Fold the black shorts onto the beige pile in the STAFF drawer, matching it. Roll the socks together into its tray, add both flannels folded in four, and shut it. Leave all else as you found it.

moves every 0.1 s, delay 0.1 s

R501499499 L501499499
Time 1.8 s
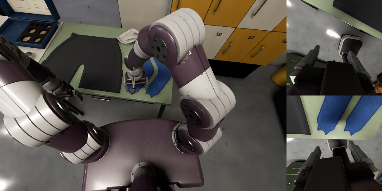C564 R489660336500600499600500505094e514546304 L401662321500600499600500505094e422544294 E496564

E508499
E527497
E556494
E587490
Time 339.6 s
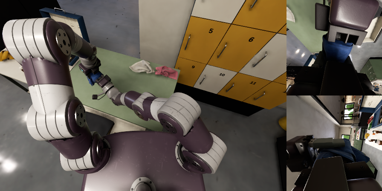C560 R423638373431464563483593534016e501612302 L425647371474593525432501426049e446544306 E500560

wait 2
B495500500
B485500500
B472500500
B460500500
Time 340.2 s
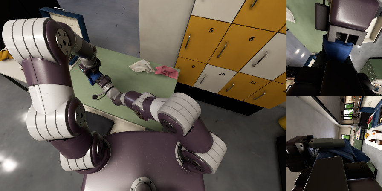C560 R423638372431464563483593533016e501612300 L425647370474593524432500426049e446544304 E500560

B450500500
B443500500
B440500499
B440500499
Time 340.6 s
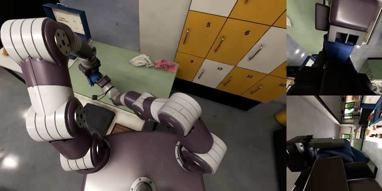C560 R423637372431464563483592534016e501612302 L425647370474593525433501426049e446543305 E500560

B443500500
B450500500
B459500500
B470500500
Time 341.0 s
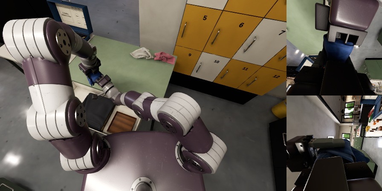C560 R423637373431464563483592534016e501612304 L425647371474593525433501426049e446544308 E500560

B482500500
hold
hold
hold
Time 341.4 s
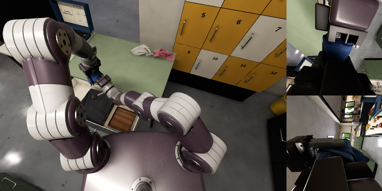C560 R423637374431464563483592534016e501612304 L425646372474593525432501426049e446544309 E500560

hold
hold
hold
hold
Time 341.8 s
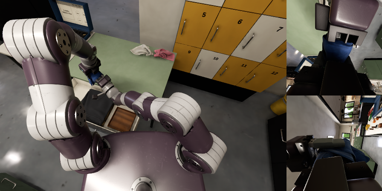C560 R423638372431464563483593534016e501612302 L425647370474593524432500426049e446544306 E500560

hold
hold
R501499499
L501499498
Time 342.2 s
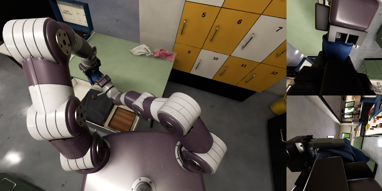C560 R423638373431464563483593534016e501612302 L425647371474593525432501426049e446544306 E500560

R502502498e500504500 L501502498e500504500
R502509499e500511501 L501509498e500511501
R501517499e500518501 L501517499e500518501
R501523500e500524501 L501523499e500522502
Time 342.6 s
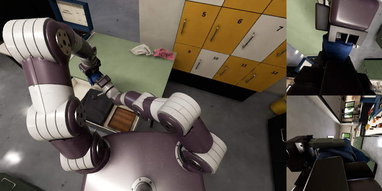C560 R423638373431464563483592534016e501612303 L425647371474593525433501426049e446544307 E500560

R501525499e500526501 L501525499e500524503
R502522499e500523501 L501523499e500523502
R502520499e500522501 L501520498e500522500
R501520498e500522500 L501519498e500522500
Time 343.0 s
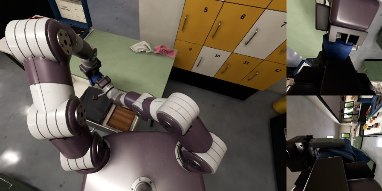C560 R423639372431464563483593534016e501613302 L425649371474593524433500426049e446544307 E500560

R501519498e500521500 L501519498e500522500
R501519499e500520500 L501519499e500521500
R501515500e501518500 L501515499e500519498
R501508499e501511500 L501508499e500513498
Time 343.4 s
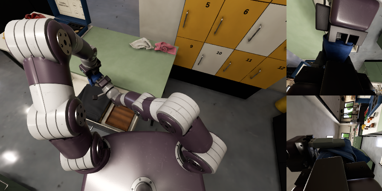C560 R423639372431464563483593534016e500613302 L425648371474593525433501426049e446544307 E500560

hold
hold
hold
hold
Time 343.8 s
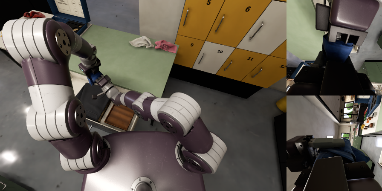C560 R422637372431464563483592534016e501612302 L425647371474593525433501426049e446544306 E500560

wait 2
R502499499
hold
R502500499 L502500498
R504508495498498496500 L506507495499498496500
R507517492496496491500 L510516491497496491500
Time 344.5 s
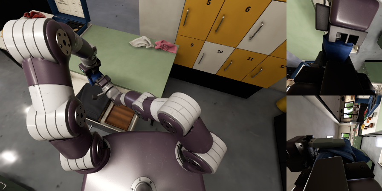C560 R423638372431464563483593534016e501612302 L425647370474593525433501426049e446544306 E500560

R509521490496494489500 L513520490496495489497
R509522490496494489500 L514520489495495489496
R509522490496495489500 L514520489495495489500
R509522490496494488500 L514520489496495488500
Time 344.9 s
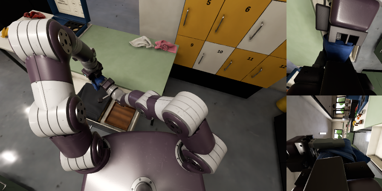C560 R426647369422479559494596527016e505608302 L430655366487598517439505421047e444546310 E500560

R509522489496494488500 L513519489496494488500
R509522489496495489500 L514519489496494489496
R509522490496495489500 L514519490496495489509
R509522490496494488500 L514519490495495489497
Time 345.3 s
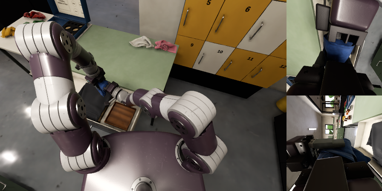C560 R430657364415497553509597520015e508605302 L435665362503599510447510416046e441551315 E500560

R509523489495494488500 L514519490495494489500
R509522489496495488500 L514519490496494489500
R509522489496495488500 L514518490496494489500
R509522488496494489500 L514518490496494489500
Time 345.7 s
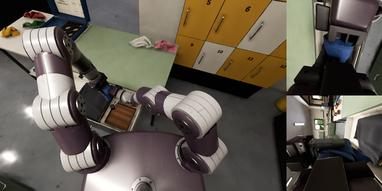C560 R434667360412515546524596515015e511602303 L440674357519598504456512411046e437557319 E500560

R509523488496494489500 L514518490496494489509
R509523489496494488500 L514518490496495489500
R510523488496494488500 L514518490495495489500
R510522488496495488500 L514518490495494489509
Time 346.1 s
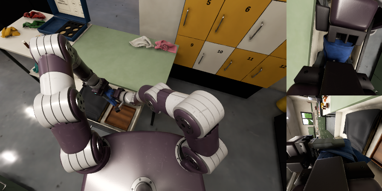C560 R438677356413533536539591511015e512600305 L446683353535594499465512407047e434565324 E500560

R510523488496495488500 L514518491496494489500
R510523488495494488500e500501503 L513518491496494489500e495513506
R510523488495494488500 L513518491496494489500
R511522488496494488500 L513518491495495488500
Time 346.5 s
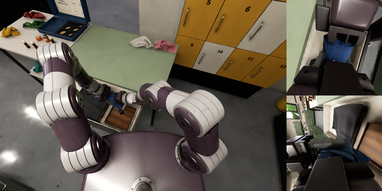C560 R443687351417550526553584509016e513599307 L452691349551586497476510404047e429575328 E500560

R511522488496494488500 L513517491496495488500
R511522488496495489500 L513517491496494489500
R511522487496495489500 L513517491496494489500
R511522487496494488500 L512517491496494489500
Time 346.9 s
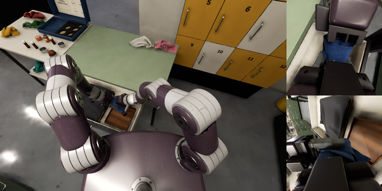C560 R448697346425565516566574508015e512600310 L457699344566575495485507401047e426589328 E500560

R512522488495494488500 L512517492495494489500
R512522488496495489500 L512517492495495490500
R508514491498496493500 L508511495497497494500e499520497
R503505495499498497500 Le501506497
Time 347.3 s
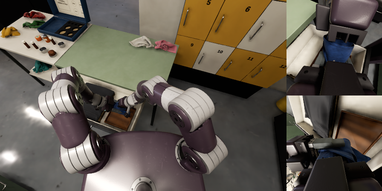C560 R453707342437577505577563509016e509601313 L462708341578563496494501400047e423603327 E500560

hold
hold
hold
hold
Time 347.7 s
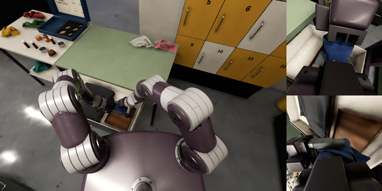C560 R454707341439579503579561510016e508600314 L463708340579562497495501400047e423604327 E500560

hold
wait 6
L501498500500500501509
hold
hold
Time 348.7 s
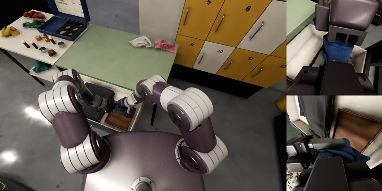C560 R454707341439579503579561510016e508600314 L463708340578562497495501400047e423604327 E500560

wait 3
R500499497500500500512
R501498497
R502497497500500500493 L500499500500500500509
R502496498
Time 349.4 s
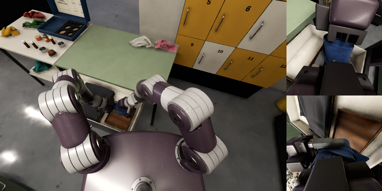C560 R454707341439579504579561509026e508600314 L463708340579562497496501400048e423604326 E500560

R502496498500499500503 L500499501
R503496498
R503496498500500501490
R503496498
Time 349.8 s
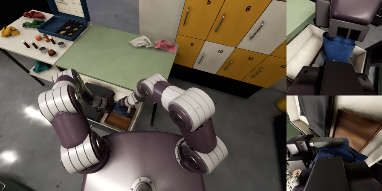C560 R455706341439579503579561510027e509599314 L463708340579561497496501400048e423604326 E500560

R503496498500500500511
R503496498
R502496498500499500496
R502496498
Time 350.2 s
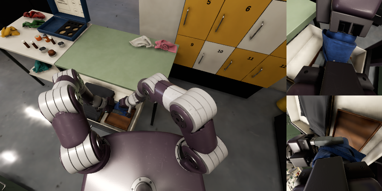C560 R456705341439579503579561509027e510597314 L463708340579561497496501400047e423604326 E500560

R503496498500500501512
R503496498
R503496498
R502496498500499500490
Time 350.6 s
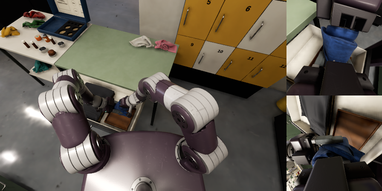C560 R457704341439579504579561509028e510596313 L463708340579562497496501400047e423604326 E500560

R501497498500499500490
R501498499500500500496
R501499499
hold
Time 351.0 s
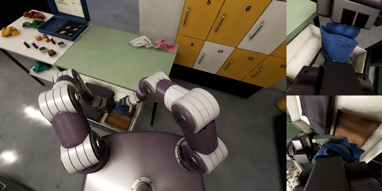C560 R457703341439579503579561510016e511595313 L463708340579562497496501400047e423604327 E500560

hold
hold
hold
hold
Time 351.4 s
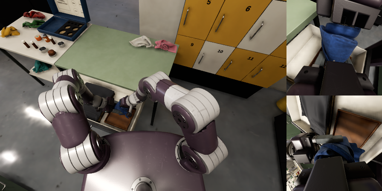C560 R457703341439579503579561510016e511595313 L463708340579562497495501400047e423604327 E500560

hold
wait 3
L501499499500500500510
L501499499500500500507
hold
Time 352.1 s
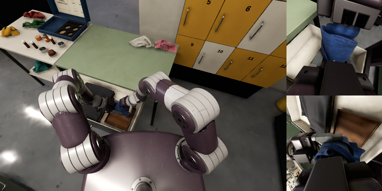C560 R457703341439579503579561510016e511595313 L463708340579562497495501400057e423604327 E500560

hold
hold
hold
hold
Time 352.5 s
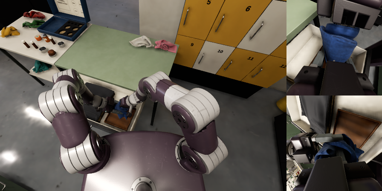C560 R457703341439579503579561510016e510595313 L463708340579562497495501400054e423604327 E500560

R501499499500500500514
R501498499
R501498499500500500492
R501498499
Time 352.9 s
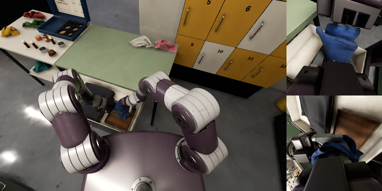C560 R457703341439579503579561509030e510595313 L463708340579562497495501400054e423604327 E500560

hold
hold
hold
R501499499500500501514
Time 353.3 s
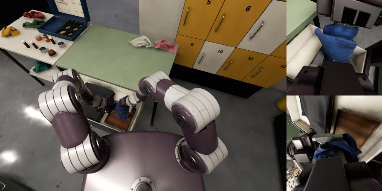C560 R457703341439579503579561509016e511595313 L463708340579562497495501400054e423604327 E500560

R502499499
R502498499
hold
R501499499
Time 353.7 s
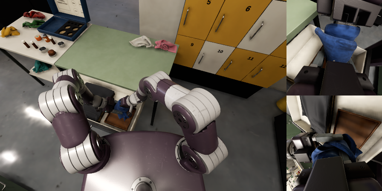C560 R457702341438579503578561509030e511595314 L463708340579562497495501400054e423604327 E500560

R501499499501500500490
R501499499501500500490
R501498499500500500496
hold
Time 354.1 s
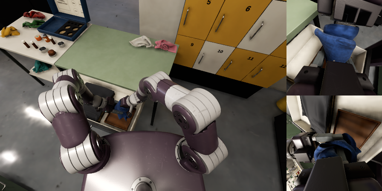C560 R458702341438579504579561510018e511595313 L463708340579562497495501400054e423604327 E500560

hold
hold
R501499499500500500514
hold
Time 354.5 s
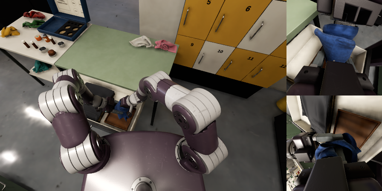C560 R458702341438579503579561510016e511594313 L463708340579562497495501400054e423604327 E500560

R502499499
R502498499500500500490
R502498499500500500490
R501499499500500500490
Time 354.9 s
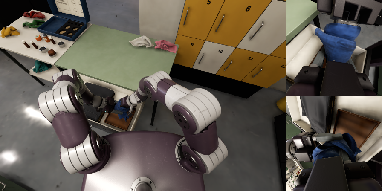C560 R458702341439579503579561510019e511594313 L463708340579562497495501400054e423604327 E500560

R501499499500500500496
hold
hold
hold
